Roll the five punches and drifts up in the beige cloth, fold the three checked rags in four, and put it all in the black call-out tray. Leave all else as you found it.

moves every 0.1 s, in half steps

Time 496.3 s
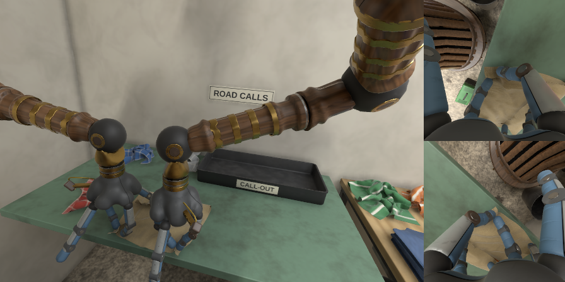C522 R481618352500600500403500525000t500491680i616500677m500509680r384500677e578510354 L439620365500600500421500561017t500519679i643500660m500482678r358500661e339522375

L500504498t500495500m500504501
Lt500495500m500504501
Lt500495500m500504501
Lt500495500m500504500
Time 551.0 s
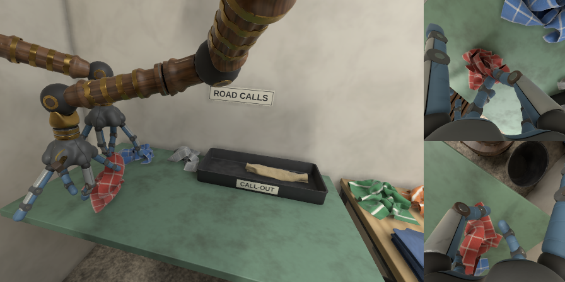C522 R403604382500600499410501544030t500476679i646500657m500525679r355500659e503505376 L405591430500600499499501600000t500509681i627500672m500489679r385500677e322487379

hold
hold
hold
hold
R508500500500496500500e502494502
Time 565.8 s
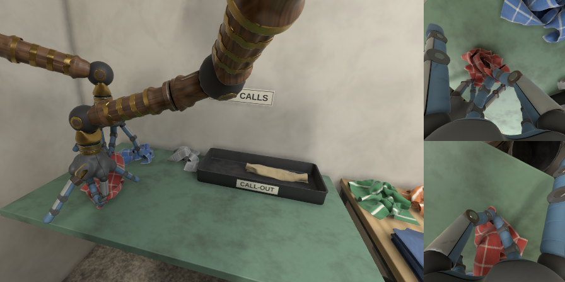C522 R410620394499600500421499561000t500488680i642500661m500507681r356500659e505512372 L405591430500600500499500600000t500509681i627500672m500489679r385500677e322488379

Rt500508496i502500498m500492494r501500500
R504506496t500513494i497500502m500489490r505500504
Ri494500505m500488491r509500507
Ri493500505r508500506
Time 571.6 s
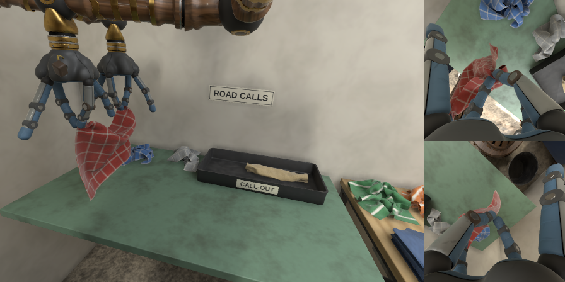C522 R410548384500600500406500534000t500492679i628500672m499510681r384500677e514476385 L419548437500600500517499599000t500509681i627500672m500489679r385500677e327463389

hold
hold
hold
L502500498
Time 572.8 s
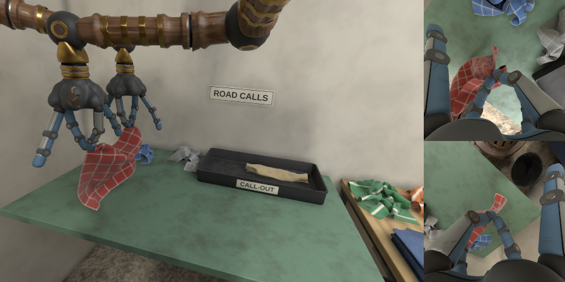C522 R415564383500600500406500534000t500492679i628500672m499510681r384500677e519485383 L424564437500600500516500599000t500509681i627500672m500489679r385500677e333474393

R535550488 L535546486502498500500
R539548488 L539544488502498500500e533528518
R541544486 L543542486e535528518
R545542487 L543538486502498500500e535532516
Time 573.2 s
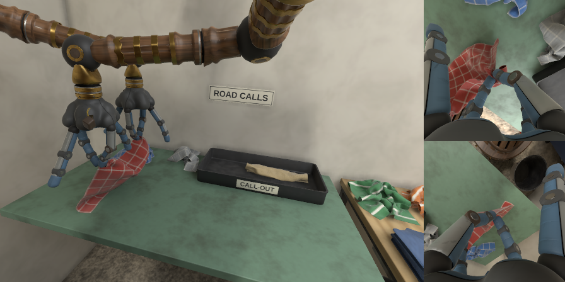C522 R424577380500600500406500534000t500492679i628500672m499510681r384500677e527491381 L433576435499600500515500599000t500509681i627500672m500489679r385500677e340481396

R545542485 L543538484e537532516
R545540487 L543538486500498500500e537528516
R545538487 L547534487
R547538485e539516488 L549532485500498498500
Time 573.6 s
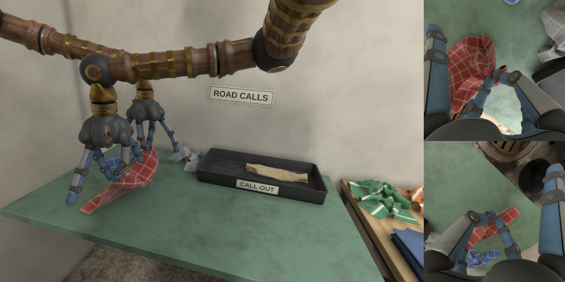C522 R433586378500600500406500534000t500492679i628500672m499510681r384500677e536496379 L442585432499600500513501599000t500509681i627500672m500489679r385500677e348487400

R549538485e541512488 L547530485
R549536485 L549530485502498500500
R551532485 L551526485502498500500
R553530485 L551522485
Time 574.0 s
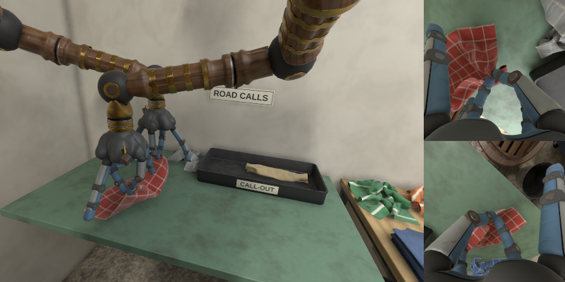C522 R444594375500600500406500534000t500492679i628500672m499510681r384500677e545499375 L453592430500600500512500599000t500509681i627500672m500489679r385500677e357493402

R553530485 L551518485500498500500
R553528483e545506483 L553514483
R557524483e547500483 L553514483
R557522483e547502481 L553512483502498500500
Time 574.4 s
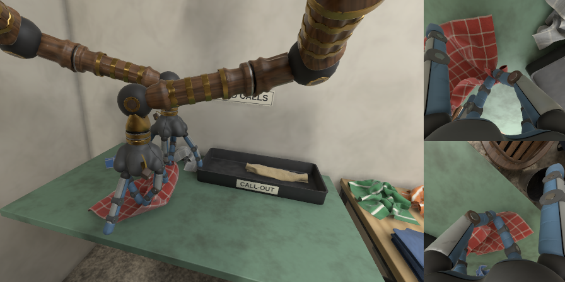C522 R456601372500600500406500534000t500492679i628500672m499510681r384500677e556501371 L465596427499600500511500599000t500509681i627500672m500489679r385500677e367497405

R557522483e547502479 L555512483
R555522483498500500500 L555510481
R557520483 L555510481500500498500
R559518481 L553510483500498498500e552512507
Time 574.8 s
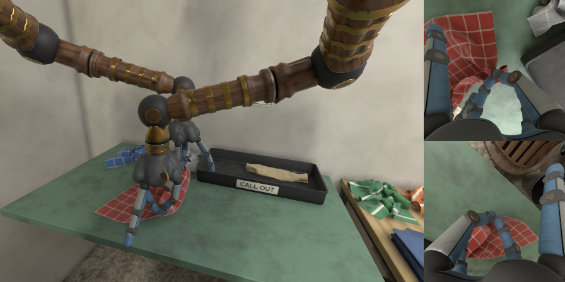C522 R469606369500600499406500534000t500492679i628500672m499510681r384500677e567501366 L477599423499600500510500600000t500509681i627500672m500489679r385500677e378501407

R559516483 L553508483e554508507
R559516483 L555506483
R557516481 L555504481
R557514483 L553504481502498500500
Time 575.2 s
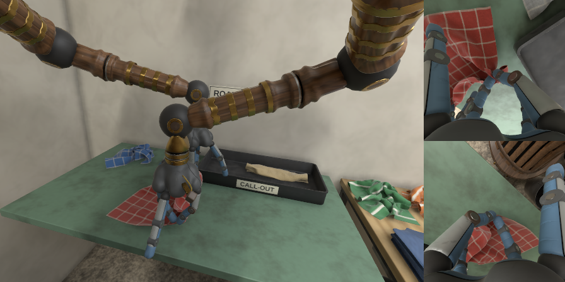C522 R481610365500600499406500534000t500492679i628500672m499510681r384500677e578501360 L489601420500600500509500600000t500509681i627500672m500489679r385500677e389503408

R559510483e546484475 L553502481
R557508483e543480476 L553502483
R545506487 L543500486
R531504490 L527500489
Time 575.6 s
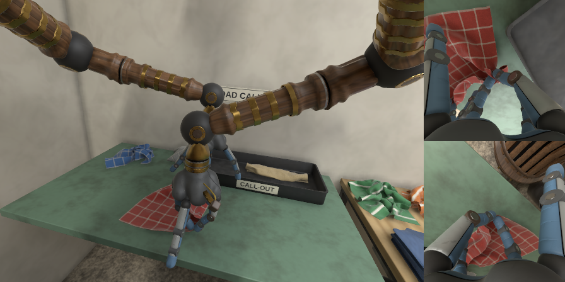C522 R494612362500600499406500534000t500492679i628500672m499510681r384500677e587498354 L500602417499600500508500600000t500509681i627500672m500489679r385500677e400504408

R514500495 L510498493500500498500
hold
L498498498
hold
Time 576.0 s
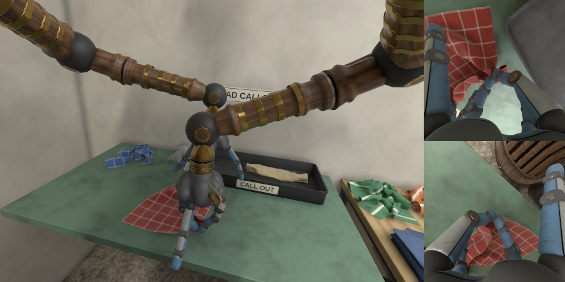C522 R495612361500600499406500534000t500492679i628500672m499510681r384500677e589497353 L501602416500600500508500600000t500509681i627500672m500489679r385500677e401505408

hold
hold
L498498498
R498500500
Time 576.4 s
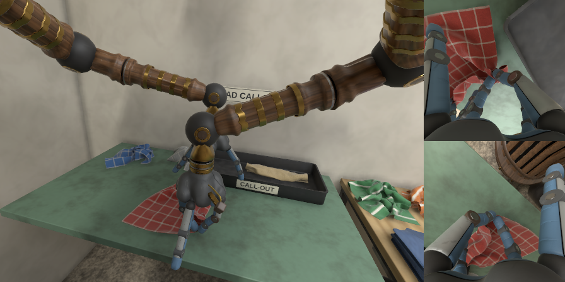C522 R496612361500600499406500534000t500492679i628500672m499510681r384500677e589497353 L502602416500600500508500600000t500509681i627500672m500489679r385500677e401505408

L496500498
hold
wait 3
Lt500488493i504500497m500514492r497500499
Lt500498496i505500496m500504496r485500492
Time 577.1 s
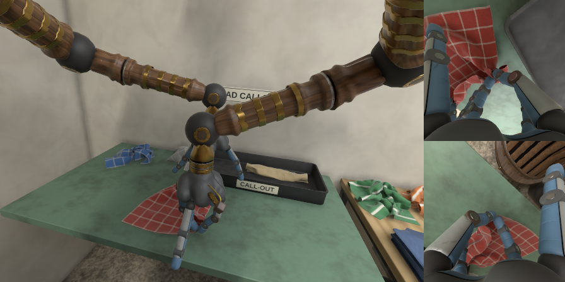C522 R495612362500600499406500534000t500492679i628500672m499510681r384500677e588497353 L501602416500600500508500600000t500509681i627500672m500489679r384500677e401505408

Lt500509498i513500490m500493499r476500486
Lt500513499m500489500r478500486
Lt500513500m500487502r484500489
Lt500507500m500492502r490500492
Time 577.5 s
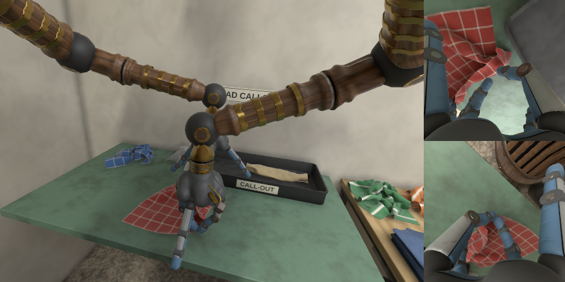C522 R495612362500600499406500534000t500492679i628500672m499510681r384500677e588497353 L501602416500600500508500600020t500521679i633500668m500481678r360500663e401505408

Lt500501500i508500494
Li507500495
hold
Li505500495
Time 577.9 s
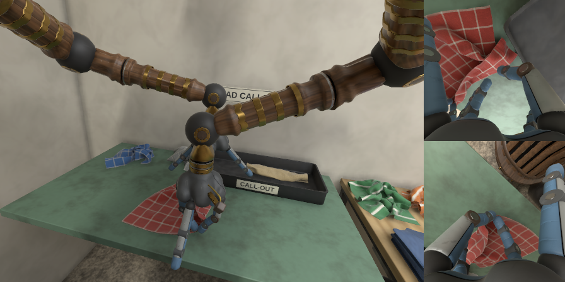C522 R495612362500600499406500534000t500492679i628500672m499510681r384500677e588497353 L501602416500600500508500600024t500522679i640500663m500478679r354500658e401505408

Li506500494
hold
hold
L494484500500494500500t500503500m500497500
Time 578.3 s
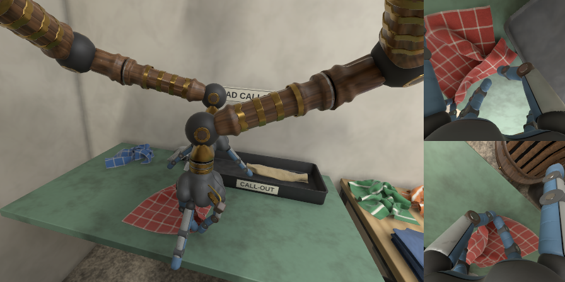C522 R495612362500600499406500534000t500492679i628500672m499510681r384500677e588497353 L501602416500600500508500600024t500522679i645500658m500478679r354500658e401505408

L486470499500486500500e490486505
L466464500500480500500
L448464499500478500500t500502500m500498500
L442476497498474500500t500503500m500497500
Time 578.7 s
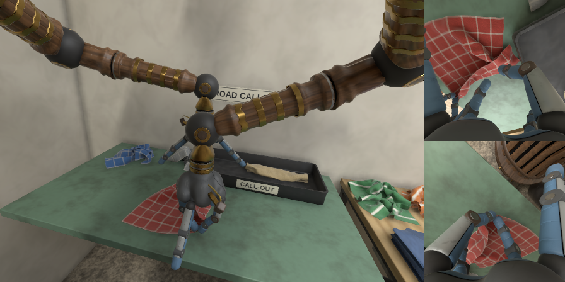C522 R495612362500600499406500534000t500492679i628500672m499510681r384500677e588497353 L493594416500600501492499600030t500525679i646500657m500475679r354500658e393502408

L444490495498472500500t500503500
L440498491500470500500
L435500484500470502500e441510485
L431500480498470502500e439508483
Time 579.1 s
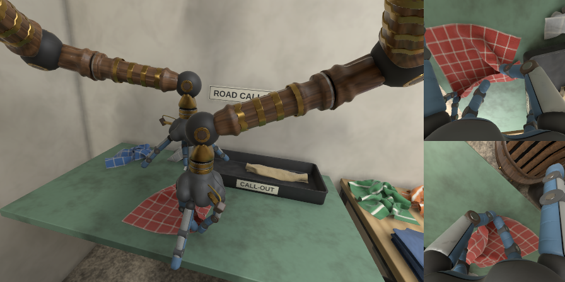C522 R495612362500600499406500534000t500492679i628500672m499510681r384500677e588497353 L481594414500600500472500596035t500528679i646500657m500473679r354500658e379504405

L429500478498472502500e435506480
L429500476500474500500
L431502474500476500500
L432502470500474502500
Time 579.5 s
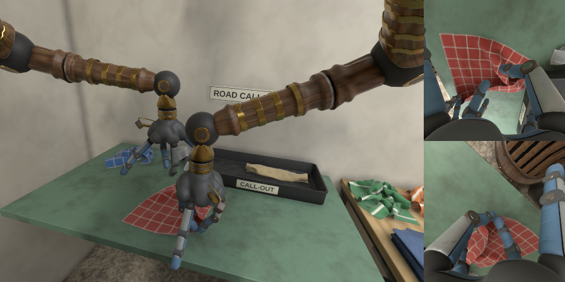C522 R495612362500600499406500534000t500492679i628500672m499510681r384500677e588497353 L464594409501600500450500587035t500528679i646500657m500473679r354500658e363506399

L434500470500472502500
L440502465498472502500
L448502461498470502500
L464504456500468502500
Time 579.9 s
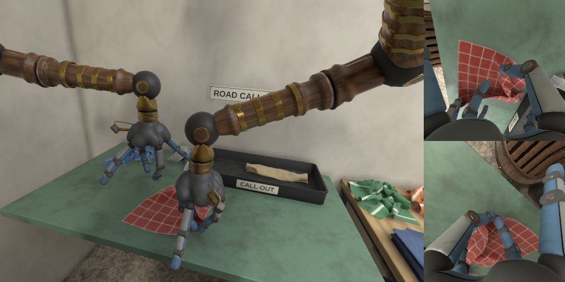C522 R495612362500600499406500534000t500492679i628500672m499510681r384500677e588497353 L452595402500600500434500575035t500528679i646500657m500473679r354500658e350510391

L479506453500468500500
L485514447500470502500
L487522445500470502500
L487528443500470500500
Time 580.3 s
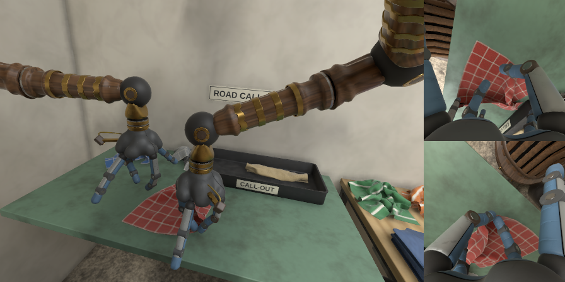C522 R495612362500600499406500534000t500492679i628500672m499510681r384500677e588497353 L448599390500600500416500554035t500528679i646500657m500473679r354500658e345517383

L489534443500468500500
L489540445500468502500
L491542447498470502500
L494534458500476500500
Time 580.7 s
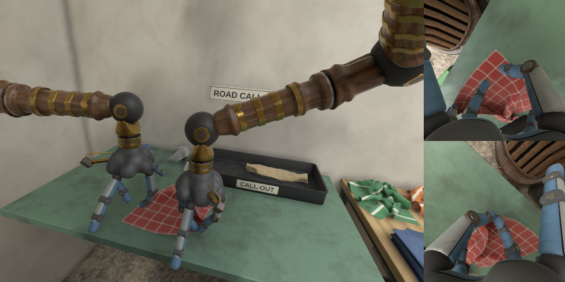C522 R495612362500600499406500534000t500492679i628500672m499510681r384500677e588497353 L446607379500600500406500535035t500528679i646500657m500473679r354500658e342527373

L496524470500484500500
L499512484
hold
hold
